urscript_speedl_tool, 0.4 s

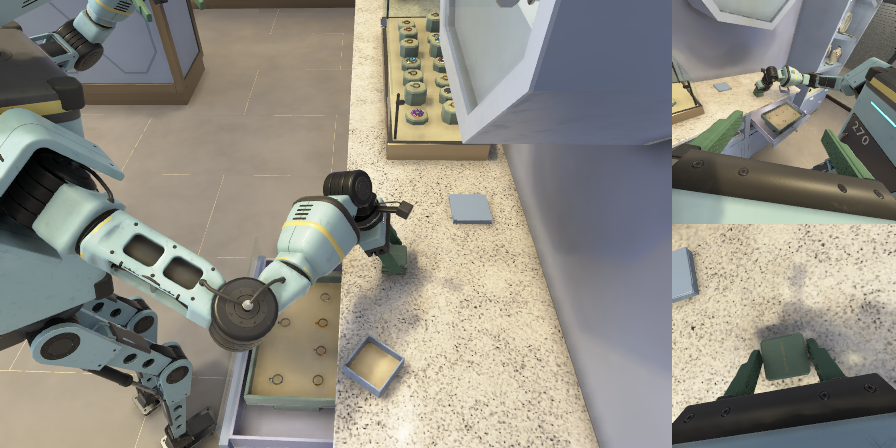R 106 770 639, 48 88 -4, -10 1 -99, 62. L -369 410 1058, 53 33 -78, -82 -4 -57, 110. Camera 1688, -2 72 69, 100 3 0

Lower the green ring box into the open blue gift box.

speedl(in_tool([0.001, 0.000, 0.001, 0.00, 0.00, 0.00]), a=5) # right
rq_move(148) # right
speedl(in_tool([0.000, 0.000, 0.000, 0.00, 0.00, 0.00]), a=5) # left
rq_move(0) # left
